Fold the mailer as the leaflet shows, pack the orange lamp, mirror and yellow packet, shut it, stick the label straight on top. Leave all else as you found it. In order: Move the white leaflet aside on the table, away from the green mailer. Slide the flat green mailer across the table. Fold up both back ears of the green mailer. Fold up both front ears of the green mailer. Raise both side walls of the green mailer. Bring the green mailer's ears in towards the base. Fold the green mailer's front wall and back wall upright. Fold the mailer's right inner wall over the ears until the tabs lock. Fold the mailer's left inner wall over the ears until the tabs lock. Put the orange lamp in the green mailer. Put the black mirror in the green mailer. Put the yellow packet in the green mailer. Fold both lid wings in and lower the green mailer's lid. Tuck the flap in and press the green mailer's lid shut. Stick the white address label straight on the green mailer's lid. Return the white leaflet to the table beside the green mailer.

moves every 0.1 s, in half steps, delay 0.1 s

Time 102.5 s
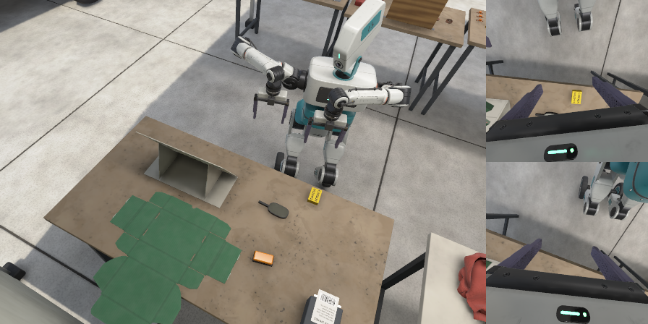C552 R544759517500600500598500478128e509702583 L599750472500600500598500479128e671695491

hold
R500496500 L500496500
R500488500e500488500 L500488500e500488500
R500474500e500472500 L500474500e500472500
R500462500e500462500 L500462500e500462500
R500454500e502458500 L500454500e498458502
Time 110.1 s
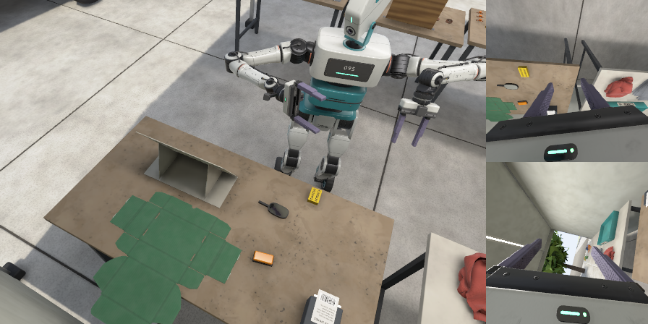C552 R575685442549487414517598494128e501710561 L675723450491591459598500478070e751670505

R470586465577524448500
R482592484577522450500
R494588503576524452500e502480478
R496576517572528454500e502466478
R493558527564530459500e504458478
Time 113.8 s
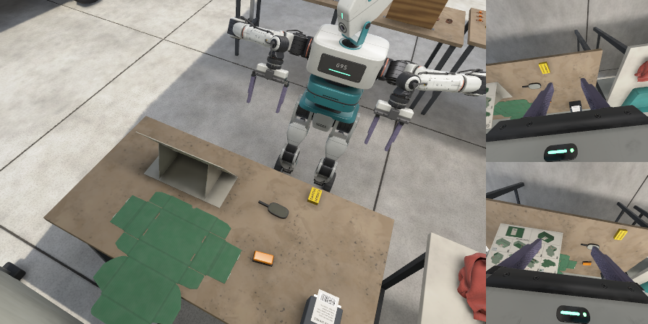C552 R531723504481591462589500454128e504680591 L641723446481591463589500454070e728670479

B497500423
B498501420
B498501419
L498500500 B497500420
B497500421
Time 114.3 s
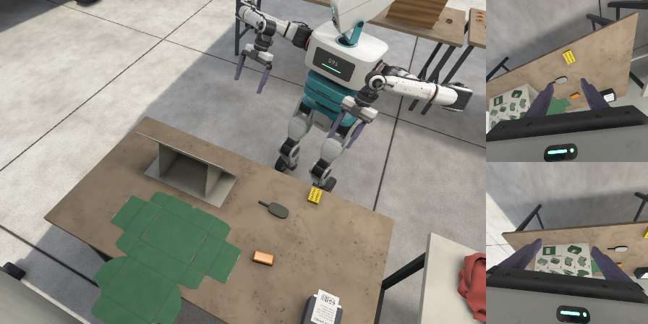C552 R514723544470591471569500428128e520681639 L600723453470591471569500428070e690670455

L500498502 B498500423
B498500426
B498500431
B498500436
B498500442
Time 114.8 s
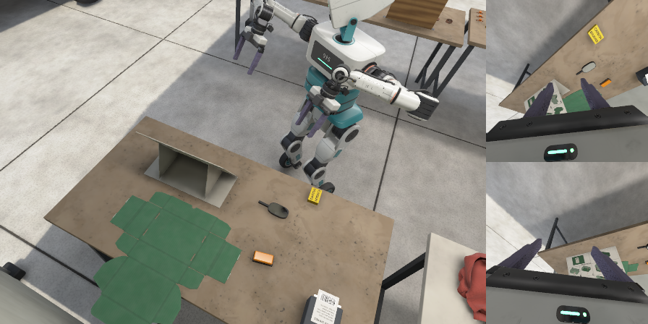C552 R511723581463591480546500411128e542681670 L568723470463591480546500411070e655670447

B498500448
L502500498 B499500456
R500500498 B499500464
B499500473
B499500482
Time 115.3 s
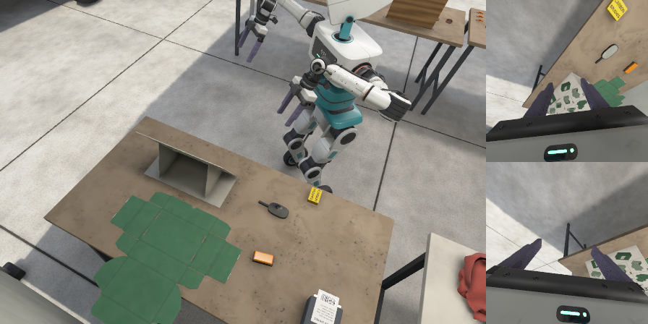C552 R514723604460591487530500405128e558680685 L552723485460591487530500405070e635670446

B500500491
R500500498 L502500498 B503500497
B510500500
B521500500
B532500500
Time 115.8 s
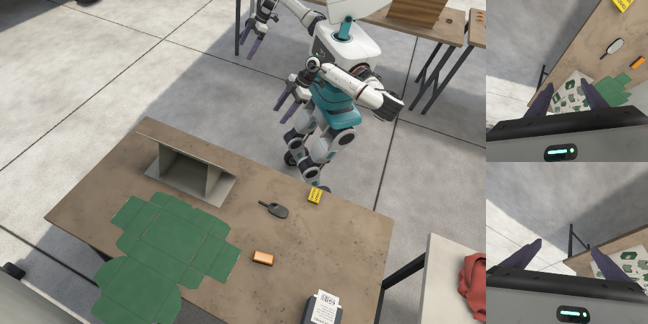C552 R513723606459590488528500404128e556680684 L547723486459591488527500404070e630670445

R496502498 B541500500
B548500500
B555500499
B561500499
B565500499
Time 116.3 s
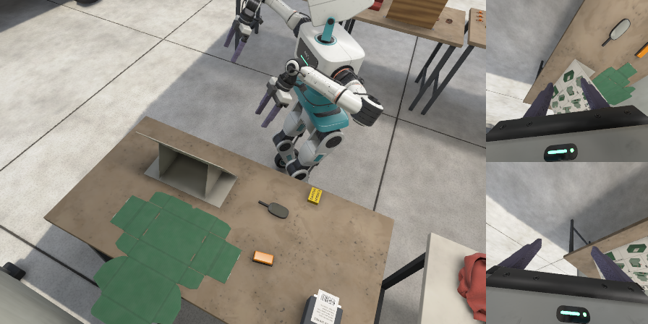C552 R491723600459591488528500404128e536680679 L526723480459591488527500404070e610670439

B566500500
B566500500
B565500499
B563500499
B558500499
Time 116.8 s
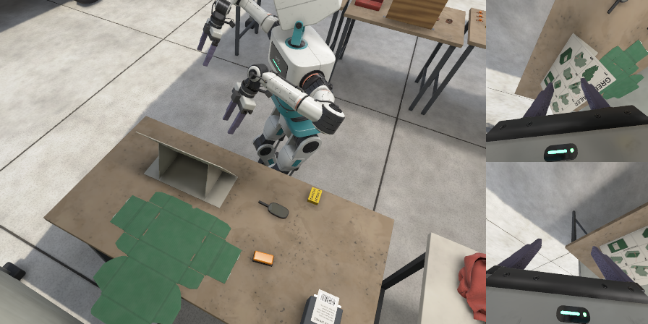C552 R456723590459591488527500404128e501680669 L491723470460591488527500404070e574670430

B552500500
B544500500
B536500500
B527500499
B517500499
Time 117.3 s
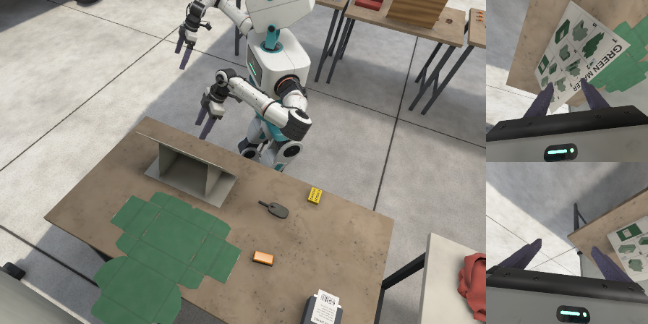C552 R428723583460591488527500404128e473680661 L463723462460591488527500404070e545670421

B507500501
B503500506
B505500516
B511500527
R496502496 B516501539
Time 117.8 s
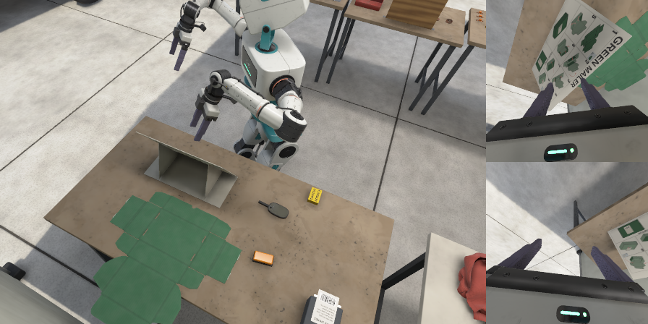C552 R424723578460591487530500405128e464680656 L462723459460591487530500405070e548670420

L500502498 B520501548
B524501557
L502500498 B527501564
R500500498 L500502498500498500500 B529502570
B530502574
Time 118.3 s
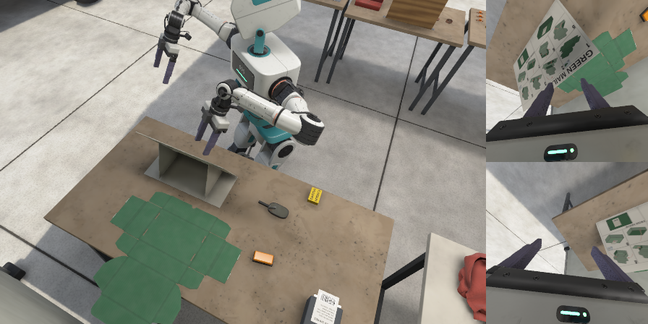C552 R409723545463591479549500413128e431680628 L472723437464591479549500413070e565670417

B531502577
R500500500 B532502577
B531502576
B530502574
B528502569
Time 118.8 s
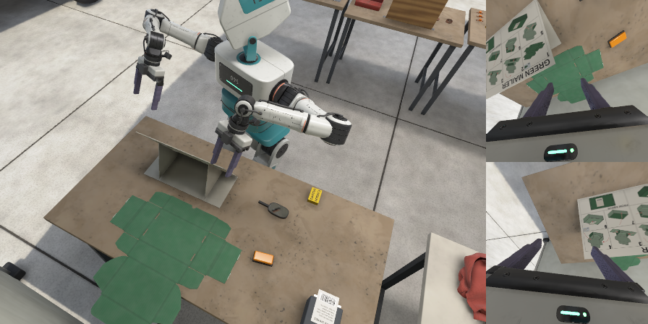C552 R402723502470591470570500429128e404680593 L490723414470591470571500429070e584670419

B526502563
B522502556
B519501547
L500498502 B515500537
B511500526
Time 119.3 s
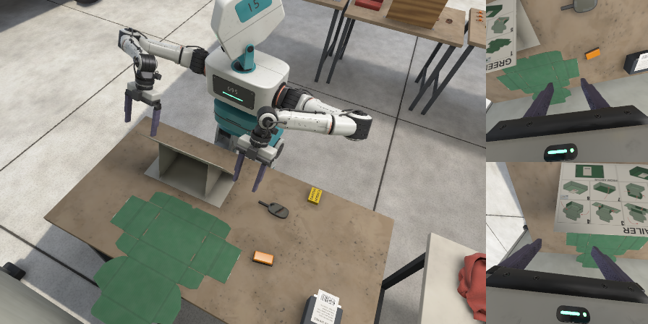C552 R406723461478591464586500448128e385680547 L513723397478591464586500449070e603670425

R498500502 L498498500 B506500515
R498500504 L498500500500502500500
hold
hold
hold
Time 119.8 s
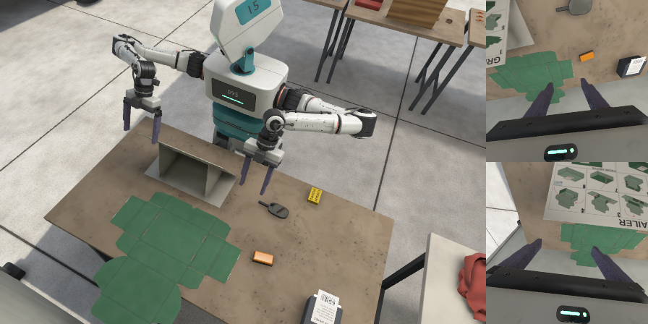C552 R407723456480591463587500451128e383680543 L517723395480591463587500451070e605670426

hold
R521504492503470494460
R541508484505440485460
R546510479506432481460
R546510481506430483500
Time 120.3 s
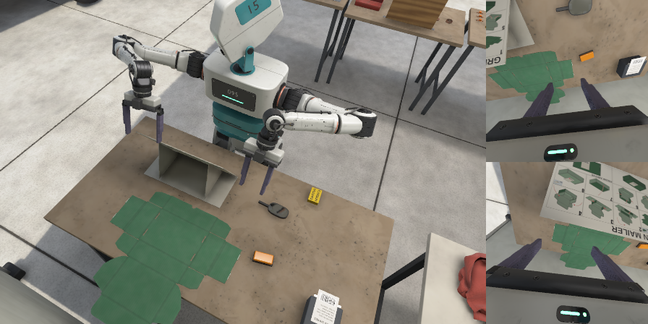C552 R413725454497592462597494478128e382684543 L517723395480591463587500451070e605670426

R549508483506430483460
R549508485506430483460e500506464
R547508487506430483462
R545508487504430483500
R543508490504430483500
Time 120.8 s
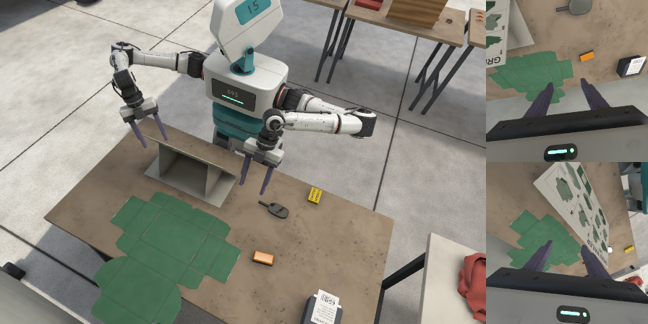C552 R426727449533592479588478542053e383686531 L517723395480591463587500451070e605670426

R541508492506430483500
R541506492506430483500e524506417
R537506492504436483500
R522504496503460490500
hold
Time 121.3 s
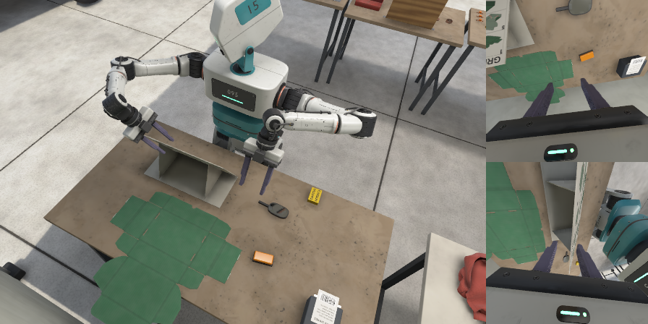C552 R436729447552585511543463582050e389689511 L517723395480591463587500451070e605670426

hold
hold
R500500498
R510514503502500500490
R530538515508500497500
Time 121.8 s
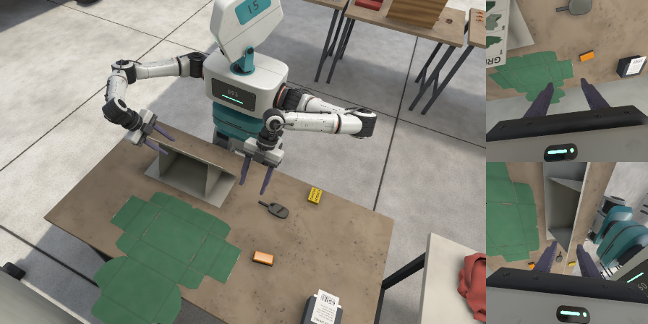C552 R437729447552585512541463583050e389690510 L517723395480591463587500451070e605670426

R540556522512500495500
R544560522514500495500
R540554516512500495500
R531542511e500518498
R519526508e498508502
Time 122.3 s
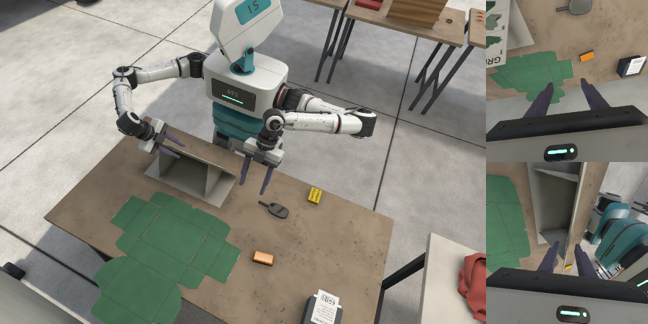C552 R446742451555581520540454579040e388696509 L517723395480591463587500451070e605670426

R507512505e498498504
Re498496504
R500498498
R500498498500500500460
R500500500
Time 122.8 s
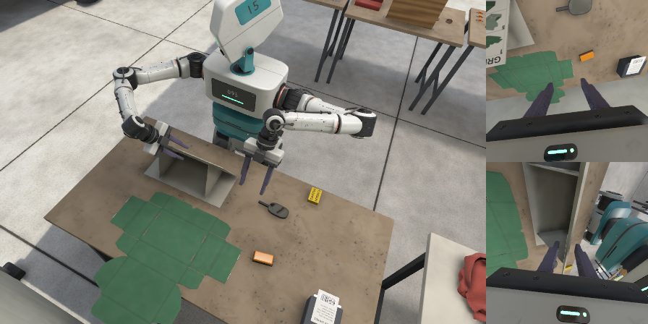C552 R449745452555581520540453579040e388696510 L516723395480591463587500451070e605670426

hold
hold
hold
hold
hold
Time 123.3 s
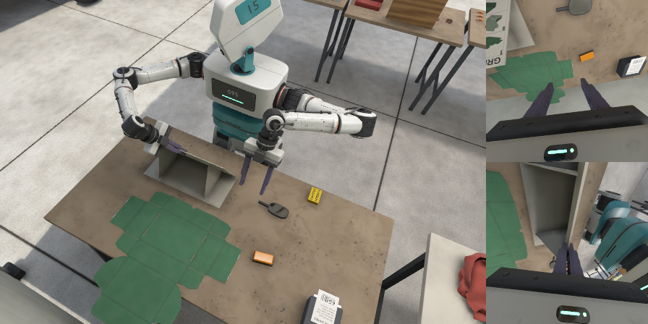C552 R449745453556580521539452579003e388697509 L517723395480591463587500451070e605670426

hold
hold
R498494498
R492484501496502502500
R459472514496516502500
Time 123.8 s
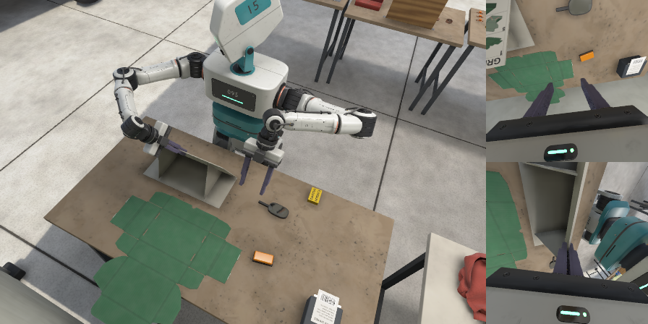C552 R448744452555581520540453579003e388696510 L517723395480591463587500451070e605670426

R423468532500530500500
R400476540500542498500
R396488541502548498500
R395496539502552498500e484504618
R393498537502554500500e495500609
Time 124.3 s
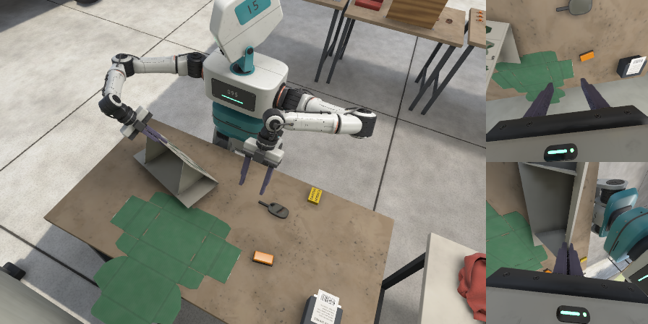C552 R423739462559581496568454557003e381696539 L516723395480591463587500451070e605670426

R391498539502554500500e502506602
R391498539502552500500e509512592
R391498539500552500500e515506585
R389498539500554500500e518506579
R389498539500554500500
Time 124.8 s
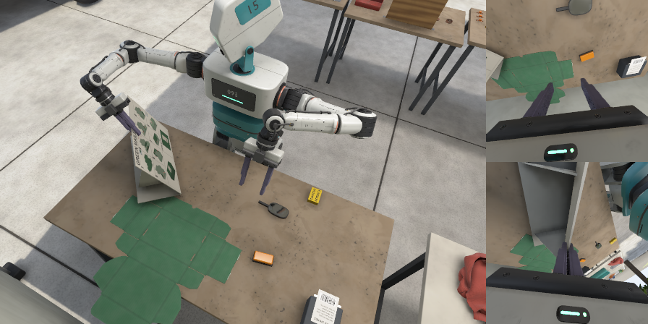C552 R396739472551581469586454520003e383698561 L516723395480591463587500451070e605670426

R389498539500552498500
R388500542500552498500
R388500542500552500500
R390506543500546500500
R400514540500538500500
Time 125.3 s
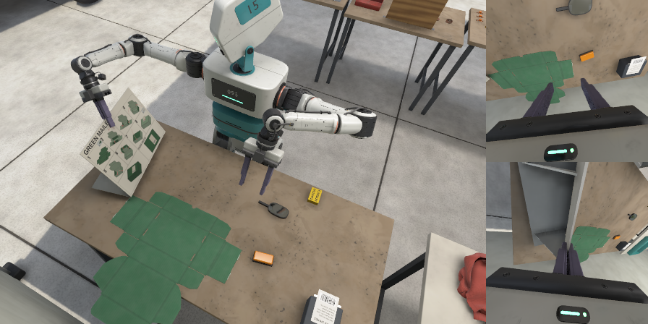C552 R365739483530580448585453477003e388699577 L516723395480591463587500451070e605670426

R438522524502522500500
R481522508
R500516498
R502510498
R502506500498500500500
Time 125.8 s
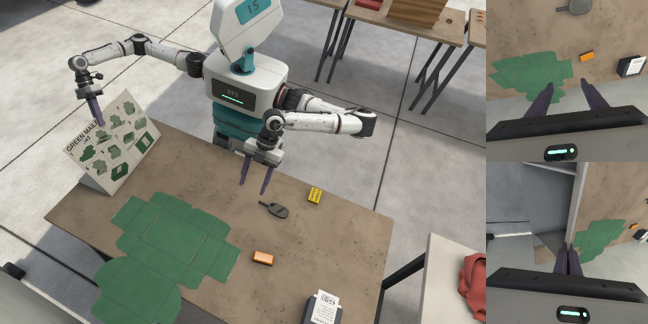C552 R354744488523581446581453465003e389700579 L517723395480591463587500451070e605670426

R502504500
hold
hold
R502504498498500502527
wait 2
R500504500
hold
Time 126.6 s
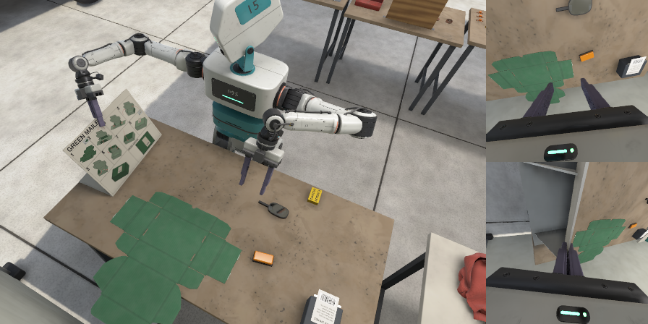C552 R354745488523580445581453465013e390700579 L517723395480591463587500451070e605670426

hold
R500498500500500500500
hold
R493484511500500502500
R485456532503500506500
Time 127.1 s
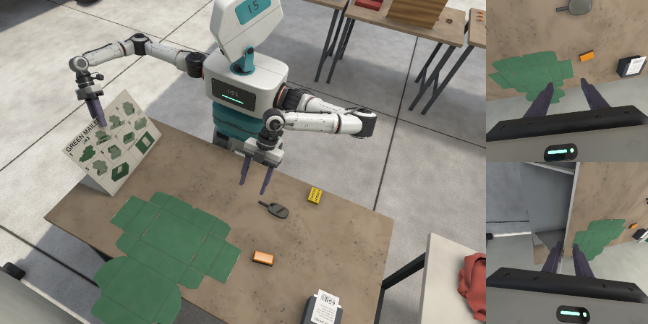C552 R354745488523580445581453465030e390700579 L517723395480591463587500451070e605670426

R477432551505500512500
R474422557508500517500
R484428518490502525540e512506523
R503440449459504534500e531520551 Le500504498
R520454401444504540500
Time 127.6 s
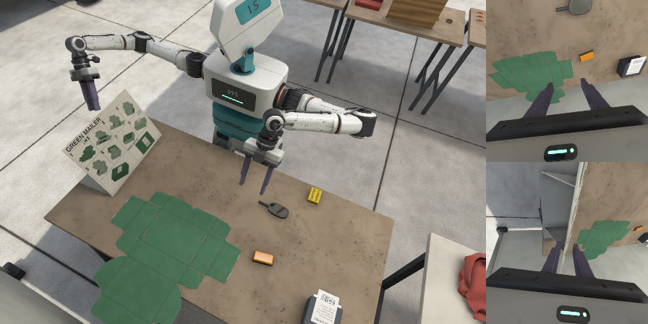C552 R349727496508580441587466465030e394701586 L517723395480591463587500451070e605671426

R532470380444504538500
R536496378457504531500
R536524384476504519500
R539546387489506509500 L486518485
R539556389495506507500 L464548459498500502500
